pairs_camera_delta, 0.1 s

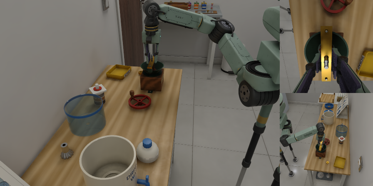R 62 -173 1109, 5 84 55, -97 -8 21, 24. Base. Camera 623, -5 -84 -55

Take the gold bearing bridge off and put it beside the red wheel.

position x=+0 y=-5 z=-3 rotation rx=+0.0 ry=+0.0 rz=+0.0 grip=-10 | base forward=+0 left=+0 turn_left=+0.0
